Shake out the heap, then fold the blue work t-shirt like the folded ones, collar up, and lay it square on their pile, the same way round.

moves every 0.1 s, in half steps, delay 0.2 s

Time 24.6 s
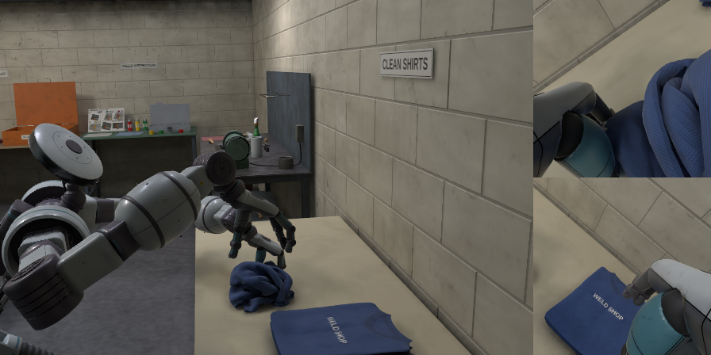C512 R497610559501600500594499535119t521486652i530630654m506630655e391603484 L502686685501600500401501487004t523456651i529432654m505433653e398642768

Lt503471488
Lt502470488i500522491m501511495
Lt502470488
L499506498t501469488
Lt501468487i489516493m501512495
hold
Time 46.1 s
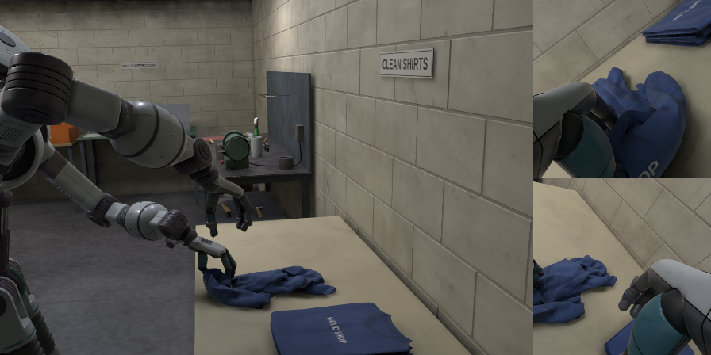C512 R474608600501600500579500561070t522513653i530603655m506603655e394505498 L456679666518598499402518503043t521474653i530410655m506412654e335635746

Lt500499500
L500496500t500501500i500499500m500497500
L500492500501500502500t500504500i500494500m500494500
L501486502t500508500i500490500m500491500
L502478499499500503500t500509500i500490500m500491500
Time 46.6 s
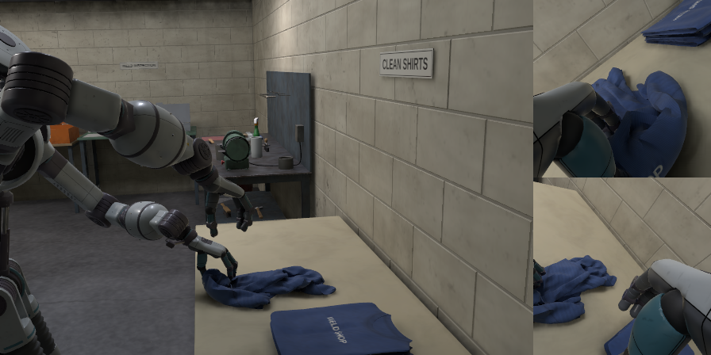C512 R474608600501600500579500561070t522513653i530603655m506603655e394505498 L456678666518598499402518504052t521478653i530406655m506406654e335635746

L502470499499500503500
L502462499501500504500
L503456501501500504500
L502452499500502507500m500499500
L500452500500502507500
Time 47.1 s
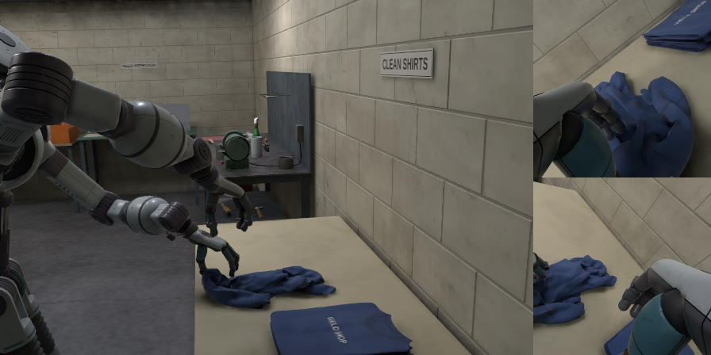C512 R474608600501600500579500561070t522513653i530603655m506603655e394505498 L457671666515599500401515503070t521487653i530397655m505397654e338633747

L502452499500500507500e527478508
L500456500
L502456499501500504500
L503458501500502507500
L503460505
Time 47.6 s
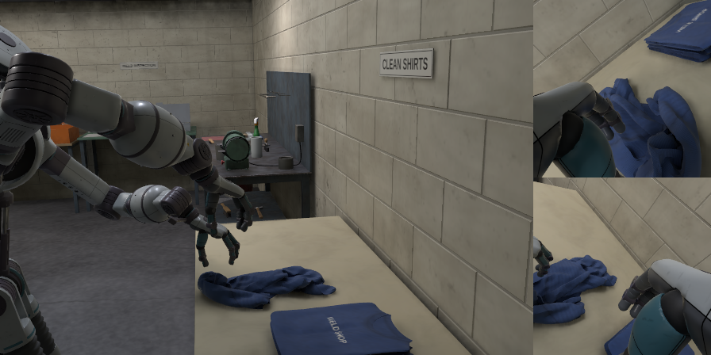C512 R474609600501600500579500561070t522513653i530603655m506603655e394505498 L456659666510599500401510504070t521487653i530397655m505397654e344628748

L505464511501502504500
L504468517501504504500
L507466524501504504500
L508466531501504504500
L509470535499504506500
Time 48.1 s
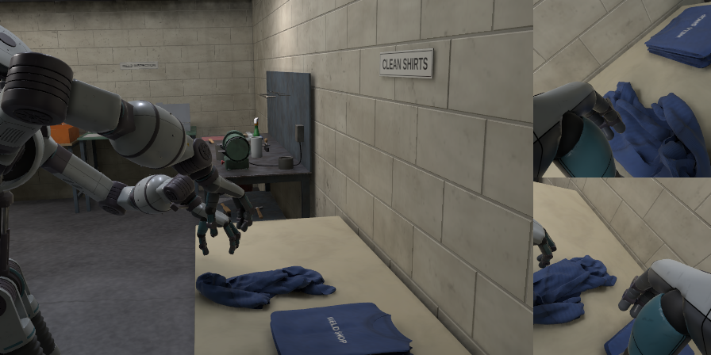C512 R474608600501600500579500561070t522513653i530603655m506603655e394505498 L458649670506600500400506507070t521487653i530397655m505397654e348623751

L511470541499504506500e504468528
L512472547501504504500
L512472550501504504500
L509480547501504504500
L511482541499504503500
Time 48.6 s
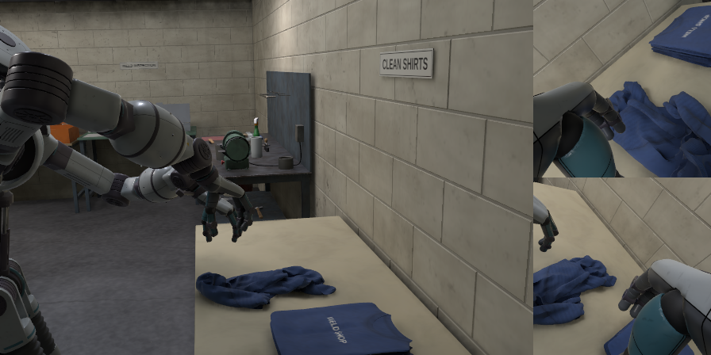C512 R474608600501600500579500561070t522513653i530603655m506603655e394505498 L460642681502600500401502511070t521487653i530397655m505397654e349616757

L509486532499502503500
L507490529499502503500
L503494519
L503496512
hold
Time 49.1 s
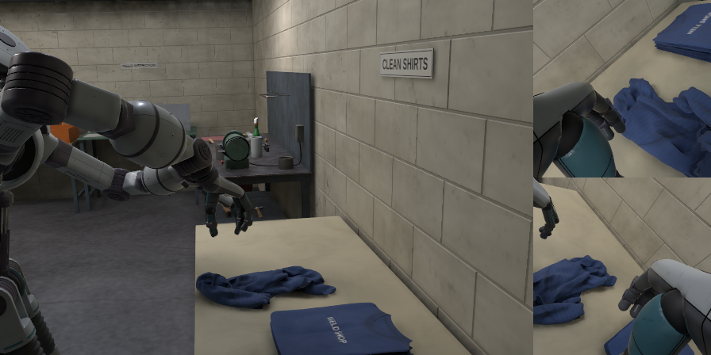C512 R474608600501600500579500561070t522513653i530603655m506603655e394505498 L462639688500600500401500513070t521487653i530397655m505397654e348613761

hold
hold
L499500498500502500500t500498500i500502500m500502500
L501500497500504500500t500494500i500505500m500505500
L502500496500508500500t500491500i500508500m500508500
L504502492500510500500t500489500i500510500m500510500
